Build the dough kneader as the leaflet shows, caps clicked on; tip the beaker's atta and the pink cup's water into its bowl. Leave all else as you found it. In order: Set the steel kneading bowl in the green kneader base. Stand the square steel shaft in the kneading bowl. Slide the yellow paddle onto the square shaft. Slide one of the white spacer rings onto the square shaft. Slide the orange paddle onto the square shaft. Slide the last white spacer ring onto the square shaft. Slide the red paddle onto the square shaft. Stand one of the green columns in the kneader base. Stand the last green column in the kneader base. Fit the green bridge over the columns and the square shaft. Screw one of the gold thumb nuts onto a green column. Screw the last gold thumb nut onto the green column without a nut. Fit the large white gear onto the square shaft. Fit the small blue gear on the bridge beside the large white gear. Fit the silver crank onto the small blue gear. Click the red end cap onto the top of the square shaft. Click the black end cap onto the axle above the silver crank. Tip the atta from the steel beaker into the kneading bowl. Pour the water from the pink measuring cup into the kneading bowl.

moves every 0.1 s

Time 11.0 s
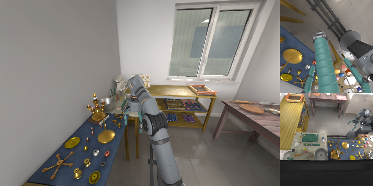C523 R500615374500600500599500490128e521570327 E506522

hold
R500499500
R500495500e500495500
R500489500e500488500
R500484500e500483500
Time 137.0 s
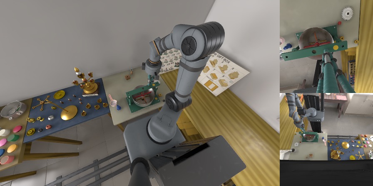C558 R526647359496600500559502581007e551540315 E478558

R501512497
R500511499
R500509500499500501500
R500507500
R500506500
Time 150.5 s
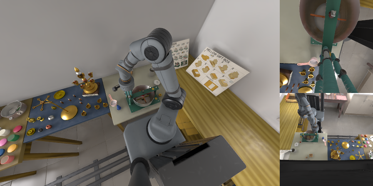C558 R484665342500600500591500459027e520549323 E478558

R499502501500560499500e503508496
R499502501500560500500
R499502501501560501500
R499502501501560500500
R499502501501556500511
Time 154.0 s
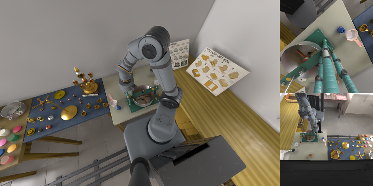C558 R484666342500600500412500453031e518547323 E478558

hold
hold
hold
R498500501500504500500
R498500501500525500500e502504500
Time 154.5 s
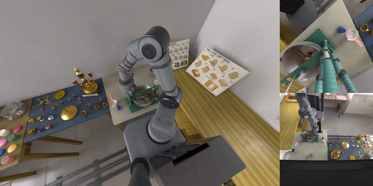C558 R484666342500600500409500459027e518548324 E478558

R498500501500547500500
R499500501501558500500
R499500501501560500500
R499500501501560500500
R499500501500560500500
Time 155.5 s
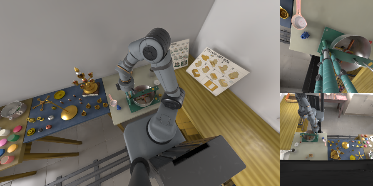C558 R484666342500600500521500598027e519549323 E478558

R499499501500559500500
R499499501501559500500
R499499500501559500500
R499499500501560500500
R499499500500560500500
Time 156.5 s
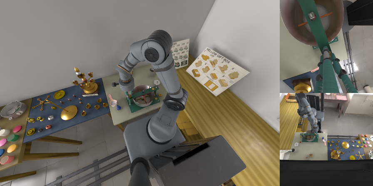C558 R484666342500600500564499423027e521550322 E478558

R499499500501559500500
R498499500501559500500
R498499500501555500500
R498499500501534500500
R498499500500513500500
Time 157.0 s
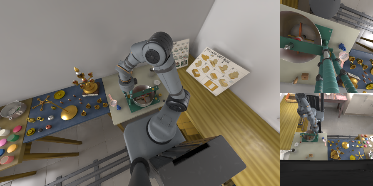C558 R484666342500600500483500402027e521551322 E478558

hold
hold
R498499500500499500511
hold
hold
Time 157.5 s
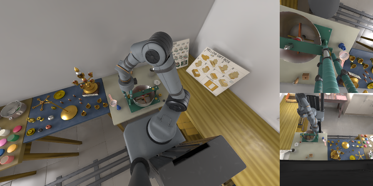C558 R484666342500600500482500402036e521551322 E478558

hold
R501500500500496500500
R501500500500475500500
R501500500500453500500
R500500500500443500500
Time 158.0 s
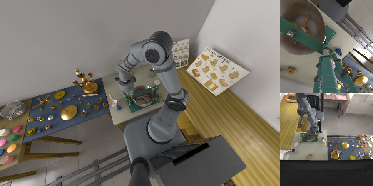C558 R484666342500600500529500404038e521550322 E478558

R500500500500441500500
R500500500500441500500
R500500500499440500500e501500500
R500500500499440500500
R501500500500441500500
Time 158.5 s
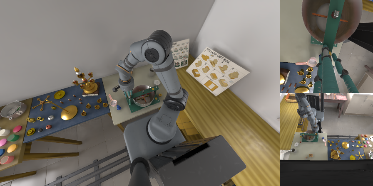C558 R484666342500600500599500485039e521550322 E478558

R500500500500441500500
R499500500500441500500
R500500500500441500500
R501500500499441500500
R500500500499441500500
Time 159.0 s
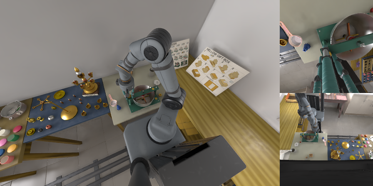C558 R484666342500600500566500575038e520549323 E478558

R500500500500440500500
R500500500500441500500
R500500500500440500500
R500500500500441500500
R500500500500441500500
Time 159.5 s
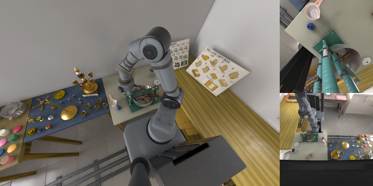C558 R484666342500600500450500587038e519548323 E478558

R500500500500441500500e501502500
R500500500500441500500
R500500500500441500500
R499500501500441500500
R500500501500440500500
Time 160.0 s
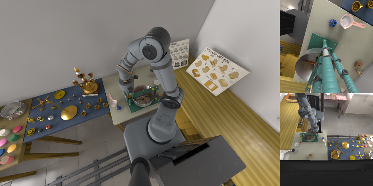C558 R484666342500600500400500504038e519548323 E478558

R501500500500445500473
R500500499500466500500
hold
hold
R500500501501500500500
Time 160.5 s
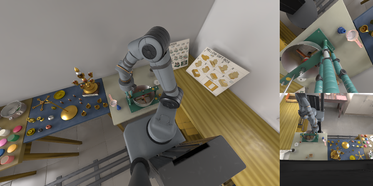C558 R484666342500600500412500453028e518548323 E478558

R499500501
R499500501500504500500
R499500501500525500500
R499500501501547500500
R499500501501558500500
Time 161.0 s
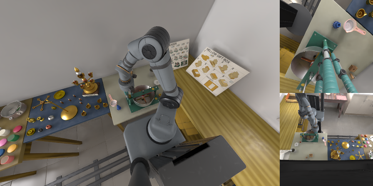C558 R484666342500600500400500499027e518548323 E478558

R499500501501560500500e502502499
R499500501501559500500
R500500501501559500500
R499500501500560500500
R499500500500560500500
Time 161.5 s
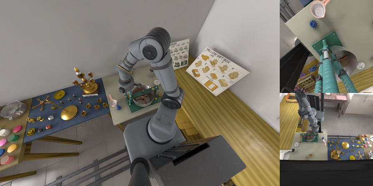C558 R484666342500600500456500590027e519548323 E478558

R499500500501559500500
R499500500501559500500
R499500500500559500500e504503499
R499500500500559500500
R499500500500560500500
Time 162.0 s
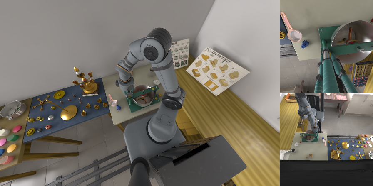C558 R484665342500600500561500579027e520549323 E478558

R499500500500560500500
R499499500501559500500
R499499500501559500500
R498499500500559500500
R498499500500560500500e502503497
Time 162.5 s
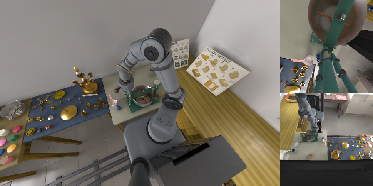C558 R484665342500600500600500490027e520549323 E478558

R498499500501559500500
R498499500501559500500
R498499500501559500500
R498499501501559500500
R498499501501560500500
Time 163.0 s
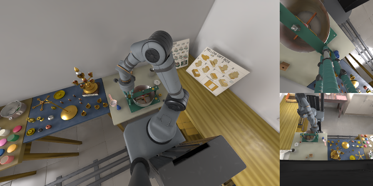C558 R484666342500600500524500403027e521550322 E478558

R498499501501556500511
R498499501500534500500
R498499501500512500500
R500500500
R501500500501496500500
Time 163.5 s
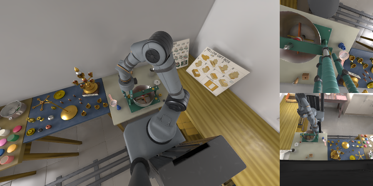C558 R484666342500600500483500402038e522551322 E478558

R501500499500475500500e502502498
R500500499500452500500
R500500500500442500500
R500500501500441500500
R500500501500441500500
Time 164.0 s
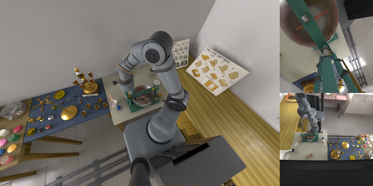C558 R484666342500600500568500427038e522551322 E478558

R500500500500441500500
R500500500500441500500
R500500500500441500500
R500500500500441500500
R500500500500441500500
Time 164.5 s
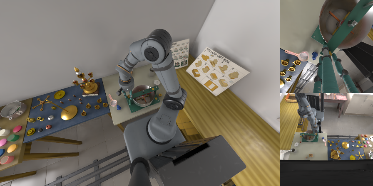C558 R484666342500600500596500530038e520549322 E478558

R500500500500441499500
R500500500500441499500
R500500500499441500500
R500500500499441500500e501500501
R500500500500441500500
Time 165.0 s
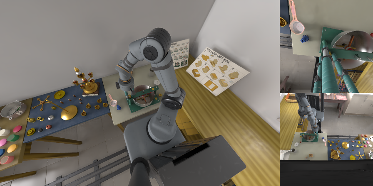C558 R484666342500600500526500597038e520549323 E478558

R501500500500441500500
R500500500500441500500
R500500500500441500500
R500500500500441500500
R500500500500441500500
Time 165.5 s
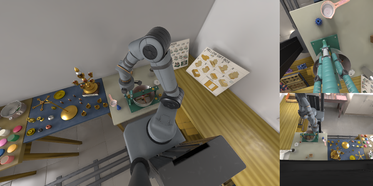C558 R484666342500600500425500566038e519548323 E478558

R500500500500440500500
R500500500500440500500
R500500500500440500500
R500500500500445500500e501503500
R500500500500466500500
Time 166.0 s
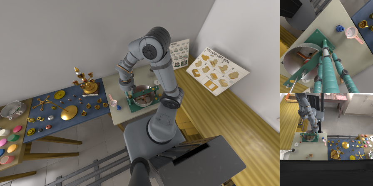C558 R484666342500600500410500457038e519548323 E478558

hold
hold
hold
R500500500500500500473
hold
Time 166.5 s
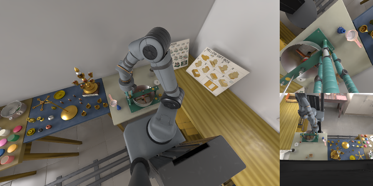C558 R484666342500600500412500453034e519548323 E478558

hold
hold
hold
hold
R500500500500514500500
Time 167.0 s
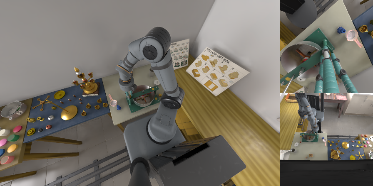C558 R484666342500600500412500453027e519548323 E478558

R500500500500537500500
R499500500500553499500
R499500500500558499500
R499500500500559500500
R499500500500559500500
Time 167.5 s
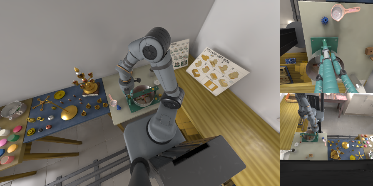C558 R484666342500600500415500552027e519548323 E478558

R499500500501560500500
R499500500501559500500
R499500500500559500500
R499500500500560500500e503503499
R498500500500559500500
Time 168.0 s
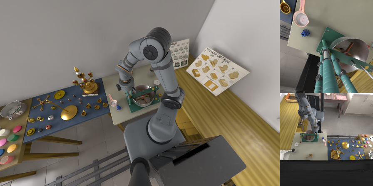C558 R484665342500600500510500600027e519548323 E478558

R498500500500559500500
R498500500500559500500
R498500500501559500500
R498500501501559500500
R498500501501560500500
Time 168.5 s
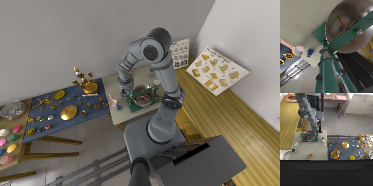C558 R484665342501600500594499535027e519548323 E478558

R498500501501560501500
R498500501501559501500
R498500501501559500500
R498500501501560500500
R499500501501559500500
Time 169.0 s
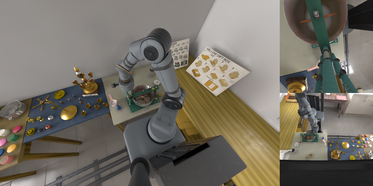C558 R484665342500600500579499438027e520549323 E478558

R499499501501558500500e505506495
R499499501501560500500
R499499501501560500500
R499499501501546500511
R499499501501522500500
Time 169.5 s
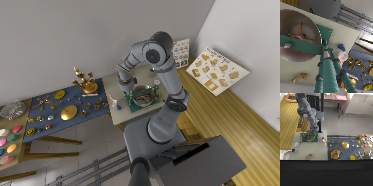C558 R484665342500600500484500401031e522551322 E478558

hold
hold
R501501500500486500500
R501501500499463500500
R500500500499447500500
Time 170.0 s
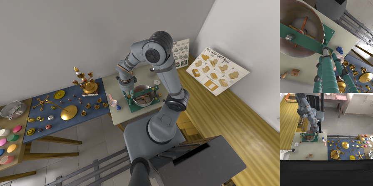C558 R484666342500600500518500402039e521551322 E478558

R500500500500441500500
R500500500500440500500
R500500499500441500500
R500500500500441500500
R500500500500440500500
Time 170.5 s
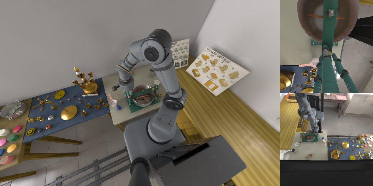C558 R484666342500600500597500474039e520549322 E478558

R500500500500441500500
R500500500500441500500
R500500500500441500500
R500500500499441500500
R500500500500441499500e500501501
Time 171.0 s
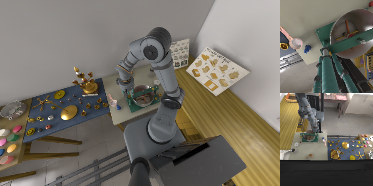C558 R484666342500600500565500576039e520548323 E478558

R500500500500441500500
R500500500500441500500
R500500500500441500500
R500500501500440500500
R500500500500440500500
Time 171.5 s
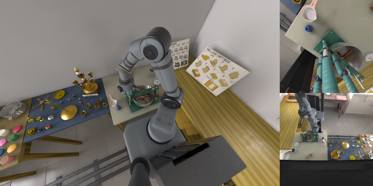C558 R484666342499600500460500592039e520548323 E478558

R500500500500441499500
R500500500500441499500
R500500500500441500500
R500500500500441500500
R500500500500440500500
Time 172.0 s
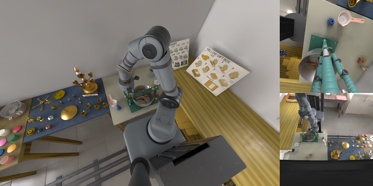C558 R484666342500600500400500505039e518547323 E478558

R500500500500441500500
R500500500500454500473
R500500500500478500500
hold
hold
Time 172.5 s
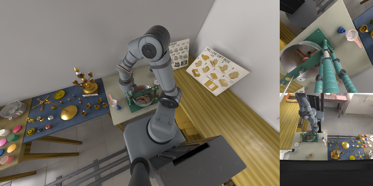C558 R484666342500600500412500453029e518547323 E478558

R499500500500500500500
hold
R499500500500514500500
R499500500500538500500e504503499
R499500500500554500500
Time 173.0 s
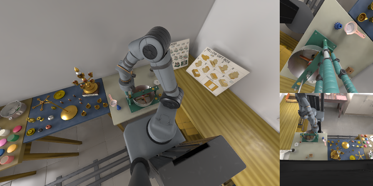C558 R484666342500600500401500488027e519548323 E478558

R499500500500558500500
R499500500500559500500
R499500500500559500500
R499500500500559500500
R498500500500559500500
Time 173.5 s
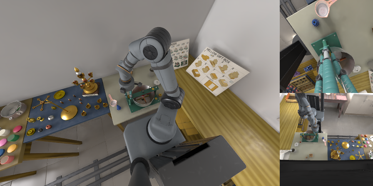C558 R484666342500600500446500584027e519548323 E478558

R498500500500560499500
R498499500500559499500
R498499500500559500500
R498499501501559500500e503502499
R498499501501559500500
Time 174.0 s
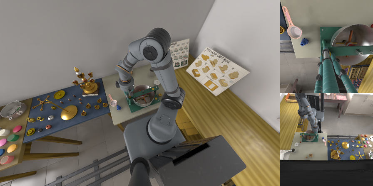C558 R484666342501600500552500585027e519549323 E478558

R498499501501559501500
R498499501501559501500
R498499501501560501500
R499499501501560500500
R499499501501559500500e503502497
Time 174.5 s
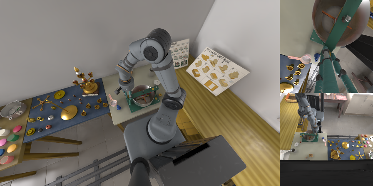C558 R484666342500600499600500490027e520549323 E478558

R499499501501559500500
R499499501501559500500
R499499501501561500500
R499499501501563500500
R499499500501562500500
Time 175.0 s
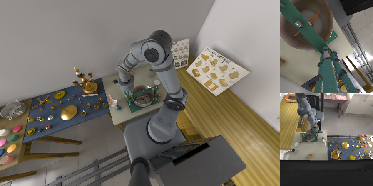C558 R484666342500600500535500407028e520550322 E478558

R498499501501560500500e503505497
R499500501500547501500
R499500500500523501500
hold
hold
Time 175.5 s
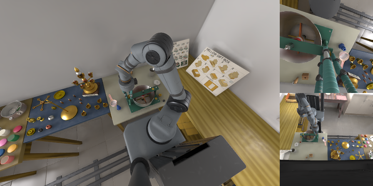C558 R484666342500600500484500401028e522552322 E478558

R498499501500501500513
hold
R499500500
hold
R501500499
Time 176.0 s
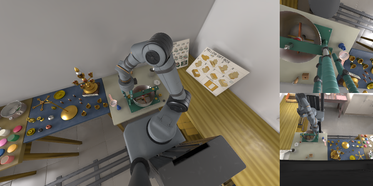C558 R484666342500600500483500402041e522552322 E478558

R501497500
R501493501500499500507
R505486502500493501500
R510480503500487501500
R517478505500480501500
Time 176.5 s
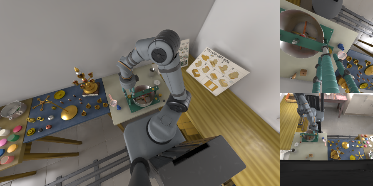C558 R487659343499600500497500400048e526549320 E478558

R522480507499473500500
R525484508499469500500
R526487509500467501500
R526488509500467501500
R527488509500467501500
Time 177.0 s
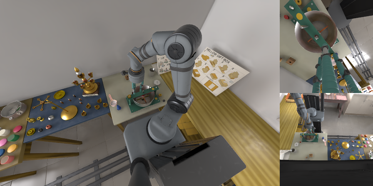C558 R501651348497600499553501415048e539544317 E478558

R526488509501467501500
R526488509501467501500
R526489508500467501500
R526491508501467501500
R526492509501466501500
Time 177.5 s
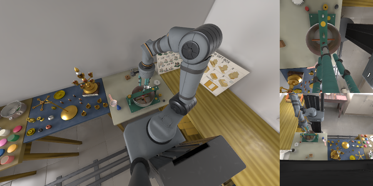C558 R516645352495600499593504462048e550542313 E478558

R527495509501466501500
R526498509501467501500
R526501509502467501500
R526503509502467501500
R527505508502467501500
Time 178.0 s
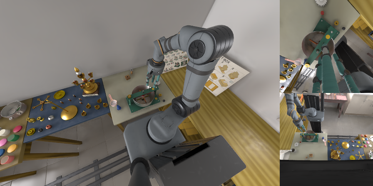C558 R530645357493600498597507524048e556541312 E478558

R527508509502467502500
R527512509502467502500
R527517510502466501500
R526521510503466501500
R526523510503467502500
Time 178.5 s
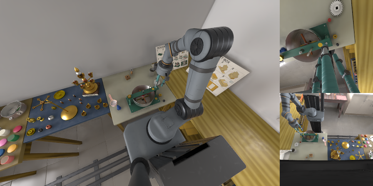C558 R543652362492600497568508573048e561544317 E478558

R527524509503468502500e512513515
R526525509503469502500
R524527508503470502500
R518531507502477501500
R512535505502485501500
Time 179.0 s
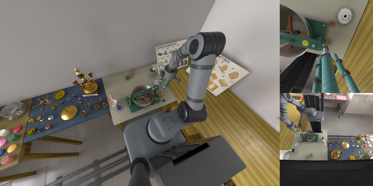C558 R557669366490599495518506598048e567552328 E478558

R506538502502492500500
R503538500501497500500
R500534500
R500527501
R500518500
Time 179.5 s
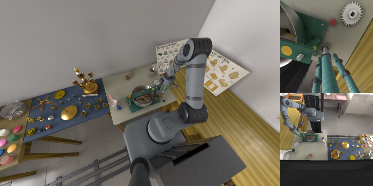C558 R558686367489599496513506599048e567562339 E478558

R500509500
R500503500
hold
hold
hold
R499505500
